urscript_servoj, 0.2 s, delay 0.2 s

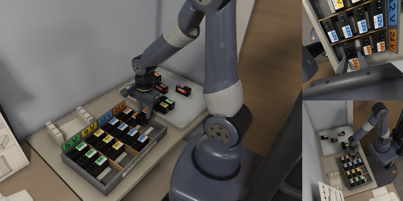R joints 12 24 114 0 42 -92, 374 -68 105, -1 0 -100, 99 -16 -1, 31. Torso joints 499. Base. Camera 52 535 705, 35 -71 -62, -89 -46 3
servoj([0.2090, 0.4187, 1.9921, -0.0079, 0.7367, -1.6125])
rq_move(183)
set_torso([0.499])
set_base([0.000, 0.000, 0.0000])

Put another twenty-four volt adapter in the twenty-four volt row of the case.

servoj([0.2023, 0.5024, 2.0014, -0.0087, 0.6436, -1.6046])
rq_move(204)
